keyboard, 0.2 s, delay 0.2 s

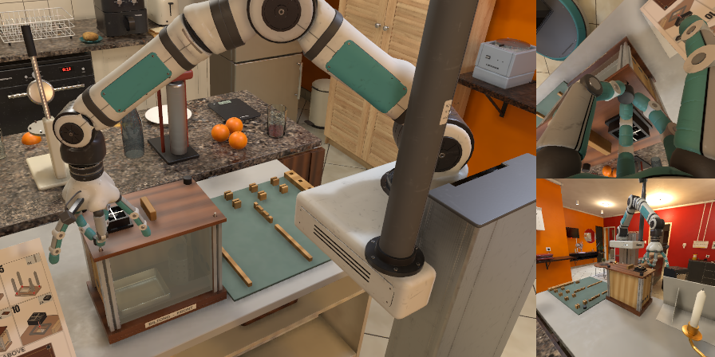R -315 638 779, 0 100 0, -51 0 86, 15, tips 0 -15 145, 90 -29 144, 10 13 146, -9 13 146, -89 -29 145. Base. Camera 935, 2 53 85, 100 -5 0

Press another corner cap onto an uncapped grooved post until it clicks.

> f4 x15
